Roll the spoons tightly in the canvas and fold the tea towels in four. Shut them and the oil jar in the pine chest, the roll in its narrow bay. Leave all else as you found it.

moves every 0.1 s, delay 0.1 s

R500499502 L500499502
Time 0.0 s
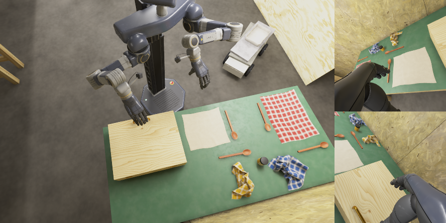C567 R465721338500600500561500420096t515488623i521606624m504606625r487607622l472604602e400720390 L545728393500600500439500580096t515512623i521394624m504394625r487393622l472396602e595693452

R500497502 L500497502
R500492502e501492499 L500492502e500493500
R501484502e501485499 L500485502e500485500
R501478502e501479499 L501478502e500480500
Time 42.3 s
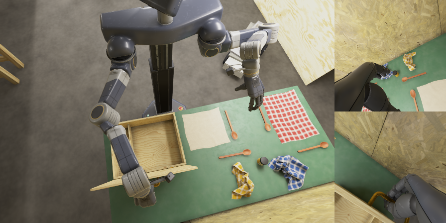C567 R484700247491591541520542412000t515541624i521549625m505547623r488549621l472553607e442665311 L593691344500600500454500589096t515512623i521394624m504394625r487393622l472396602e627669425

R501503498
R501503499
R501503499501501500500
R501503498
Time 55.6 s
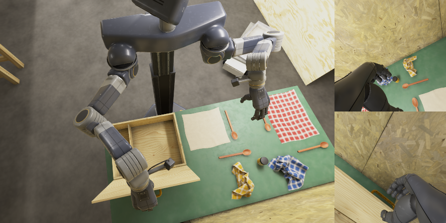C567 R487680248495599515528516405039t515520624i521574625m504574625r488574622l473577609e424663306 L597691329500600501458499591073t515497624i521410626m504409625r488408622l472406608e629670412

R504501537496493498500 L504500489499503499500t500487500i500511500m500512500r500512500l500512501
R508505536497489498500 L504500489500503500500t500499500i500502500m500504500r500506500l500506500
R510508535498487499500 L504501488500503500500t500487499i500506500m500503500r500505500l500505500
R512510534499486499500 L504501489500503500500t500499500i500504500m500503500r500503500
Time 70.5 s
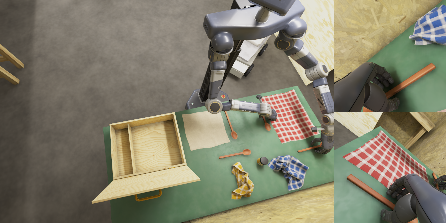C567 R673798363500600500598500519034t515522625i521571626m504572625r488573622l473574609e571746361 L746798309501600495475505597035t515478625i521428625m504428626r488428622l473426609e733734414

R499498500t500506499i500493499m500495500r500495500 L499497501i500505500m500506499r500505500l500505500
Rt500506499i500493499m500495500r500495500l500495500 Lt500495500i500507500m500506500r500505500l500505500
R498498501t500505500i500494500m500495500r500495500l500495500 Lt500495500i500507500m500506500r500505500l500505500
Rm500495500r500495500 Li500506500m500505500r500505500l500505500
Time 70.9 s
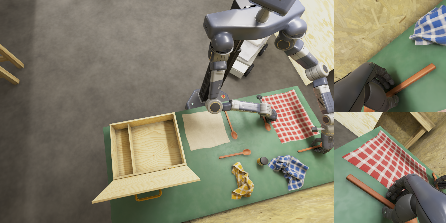C567 R673798363500600500598500519021t515529624i521564625m504566625r488567622l473568609e571746361 L746797309501600495475505597023t515472625i521434626m504435625r488434622l473432609e733734414

Rt500503500i500496500m500495500r500494500l500496500 Lt500495500i500507500m500506500r500505500l500505500
Rt500505500i500494500m500495500r500495500l500496500 Lt500495500i500507500m500506500r500505500l500505500
Rt500505500i500494500m500495500r500494500l500496500 Lt500495500i500507500m500506500r500505500l500505500
R500499501t500500499i500499500m500495500r500494500l500496500 Lt500497499i500503499m500501499r500508500l500508500
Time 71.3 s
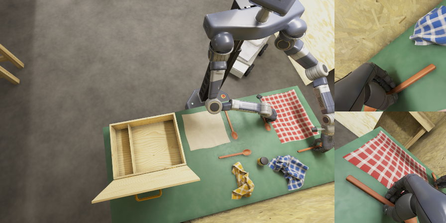C567 R673797363500600499598500519010t515533625i521558626m504559625r488559622l473562609e571746361 L746797309501600495475505597010t515467625i521442626m504442626r488441622l472439609e733734414

R499496501t501505498i500496498m500499499r500493500l500493500 L498496501t501490497i500505498m500502498r500507500l500507500
R499492501t501512496i500493497m500499498 L498492501t501484494i499508496m500504497
R499486500t502519494i499490497m500498498 L499486501t502481493i499510496r500502499
R499483501t501520494i499490497m500497499r500497499 L499483501t501488495i499507497m500504498r500503499
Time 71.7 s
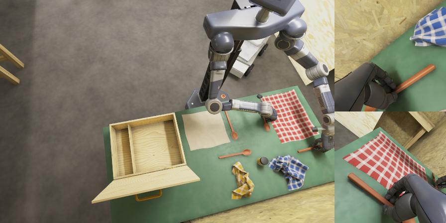C567 R673795363500600499598500519009t515533624i521557626m504557625r488553622l473555609e571745360 L746795309501600495475505597002t516461623i521445625m504443625r488448622l472446609e734733415

R499482501t501518494i499488496 L499481501t501489496i500510496m501506497l500501500
R499482501t501516495i499486495m500497499 L499481501m501507497
R499482501t501508497i500492497m500498499r500498499l500499500 L498481501
R499483501 L498483501
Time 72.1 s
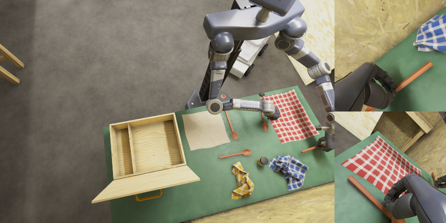C567 R673788363500600499598500519000t515545621i521553625m504555624r488550621l473554609e571743359 L746788309501600495475505597001t516460623i521445625m504443625r487449621l472447609e735731415

R499486501t500497503i500497501m500498502r500501500e500492496 L499486501
R498491501e499494497 L499489501
Rt500499502m500497501e499497498
Rt501504499i500495498m500499499
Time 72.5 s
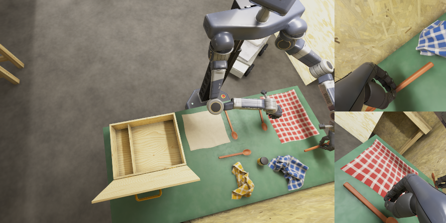C567 R673783363500600499598500519000t515541624i521552626m504553626r488551621l473553609e571740357 L746782309501600495475505597001t516460623i522445625m505443626r487450621l472448609e737729416

R499499501m500499499
hold
R499499501
Ri499499500
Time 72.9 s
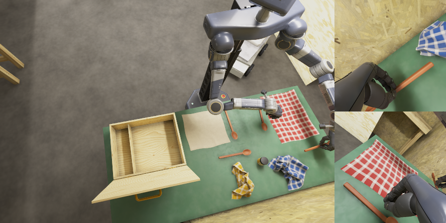C567 R673782363500600499598500519000t514540625i521549625m504551625r488551621l473553609e571740357 L746782309501600495475505597001t516460623i522445625m505443626r487450621l472448609e737729416

hold
Lm500508496
Rt501505498i500499499m500499500
R498500501500502499500t501503499i501500500m500501501r500502501l499501501
R497502501500504499500t500494500i501508501m500508501r499509501l499508501
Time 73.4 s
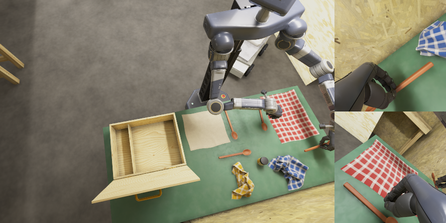C567 R673783363500600500598500518000t514541624i521550626m504551625r488551621l473553609e571740357 L746782309501600495475505597001t516460623i522445625m504443626r487450621l472448609e737729416

R495504501500505500500t500486500i501517500m500515500r500514500l499515501
R494506500500508500500t500483500i501518501m500515500l500512500
R494508500500508500500t500488500i500515500m500511500r500510500l500507500
R494509501500506500500i499507499r500507500l501506499
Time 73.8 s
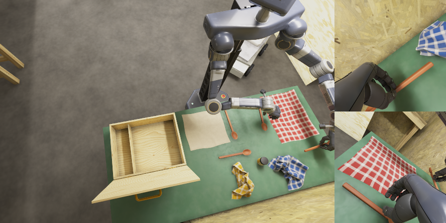C567 R671785363500600500600500508027t514526624i522568627m504567625r488565622l472567610e568743359 L746782309501600495475505597001t516460623i522445625m504443626r487450621l472448609e737729416

R496509501500504500500t501499500
R497510501
R498510501
R499510501 Lt500490497m500508495
